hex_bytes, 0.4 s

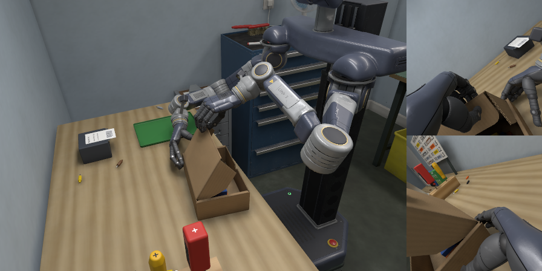R -72 620 840, 65 47 -60, -71 8 -70, 96, tips 15 -12 123, 21 105 124, 4 106 125, -13 107 122, -28 104 102. L -15 485 804, -36 93 -8, 90 37 21, 13, tips 16 -39 120, 20 -67 124, 4 -68 124, -12 -68 122, -28 -70 109. Base. Camera 1480, -3 54 84, 100 6 0

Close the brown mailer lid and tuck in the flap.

8008008008008008000008008008008008008008008008008008008008008008007FC98C8BCA267F780BDE47FD7FB7E08037E27FA7FF7EB7EE8007F68017FF7F7800800800800
